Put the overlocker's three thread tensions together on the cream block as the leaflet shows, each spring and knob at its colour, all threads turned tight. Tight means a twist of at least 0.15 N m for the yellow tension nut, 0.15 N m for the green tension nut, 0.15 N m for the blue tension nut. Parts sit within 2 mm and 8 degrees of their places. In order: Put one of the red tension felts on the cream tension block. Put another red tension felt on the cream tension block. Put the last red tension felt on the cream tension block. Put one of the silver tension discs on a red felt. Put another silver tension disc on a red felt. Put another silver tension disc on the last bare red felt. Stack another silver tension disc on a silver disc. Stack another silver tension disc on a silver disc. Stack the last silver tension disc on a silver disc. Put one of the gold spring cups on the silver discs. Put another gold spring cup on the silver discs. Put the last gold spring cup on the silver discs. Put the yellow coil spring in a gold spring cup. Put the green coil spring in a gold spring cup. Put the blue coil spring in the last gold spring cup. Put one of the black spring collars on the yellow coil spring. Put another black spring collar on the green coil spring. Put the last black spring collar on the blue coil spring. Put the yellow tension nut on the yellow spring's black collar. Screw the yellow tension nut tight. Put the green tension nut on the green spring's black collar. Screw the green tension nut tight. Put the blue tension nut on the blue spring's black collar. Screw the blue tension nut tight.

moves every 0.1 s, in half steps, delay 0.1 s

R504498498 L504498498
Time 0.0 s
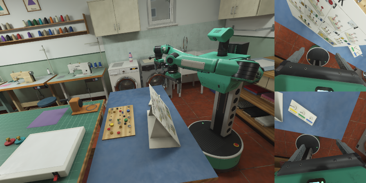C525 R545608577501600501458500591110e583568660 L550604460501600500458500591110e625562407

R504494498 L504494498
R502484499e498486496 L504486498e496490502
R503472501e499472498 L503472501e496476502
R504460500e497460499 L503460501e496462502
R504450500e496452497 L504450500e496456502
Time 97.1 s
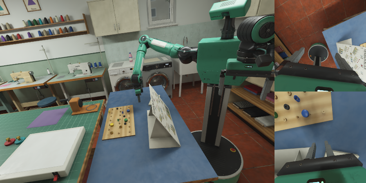C525 R481652507501600500489500599031e512537569 L583564353501600500414500551110e676522352

R417512396501472502500
R423510394501472502500
R427512389501472502500
R431512387499472503500
R438512384499474503500
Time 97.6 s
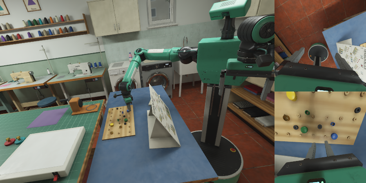C525 R460656479502600501465500594031e499564552 L584564353501600501414500551110e676522352

R446512386499474503500e468590398
R454514393501476502500
R464516413502480504500
R478524439500486504500
R488520468499490503500
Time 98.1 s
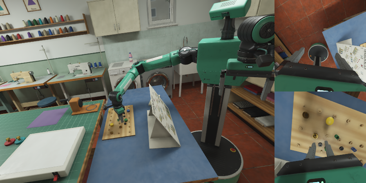C525 R448660452502600501446500584031e493581529 L584565353501600501414500551110e676522352

hold
hold
R503498501
hold
R502506499
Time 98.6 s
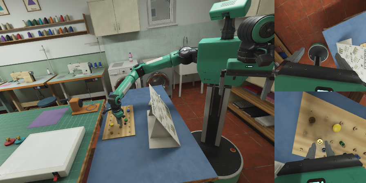C525 R447663450501600500443500582031e493583527 L584564353501600501414500551110e676522352

R502518499
R503528501
R503526501
R503518501
R503506501
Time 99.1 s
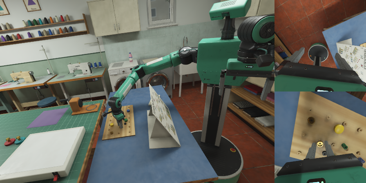C525 R447669449501600501443500582031e494585525 L584564353501600501414500551110e676522352

hold
hold
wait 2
R503494501
hold
hold
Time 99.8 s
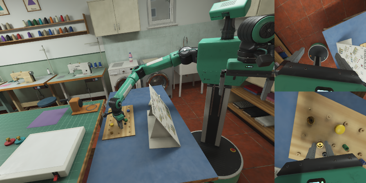C525 R447669450501600501443500582031e494585526 L584564353501600501414500551110e676522352

hold
R502498499501500502469
hold
hold
hold
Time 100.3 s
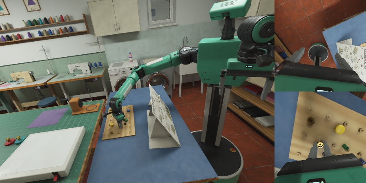C525 R447669449500600501443499583021e494585525 L584564353501600501414500551110e676522352

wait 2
R503472501
R505448506
R516440528
R533452555500502500500
R550464584
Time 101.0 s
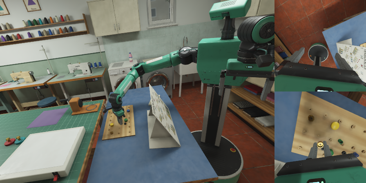C525 R449659455500600501444499583021e494579534 L584565353501600501414500551110e676522352

R563476605499502498500
R570482615
R572484614
R574484613499502498500
R576486609
